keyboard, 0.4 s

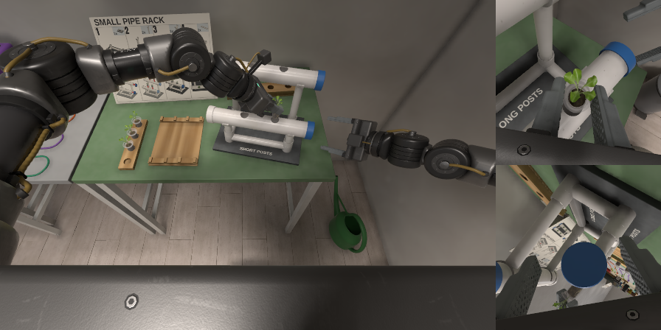R 249 536 440, -68 42 60, -14 72 -68, 80. L 81 460 477, 67 69 26, 36 0 -93, 26. Base. Head 0 59. Camera 664, 0 85 52, 100 0 0

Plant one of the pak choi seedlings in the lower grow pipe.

L> f7 s1 e1 x1
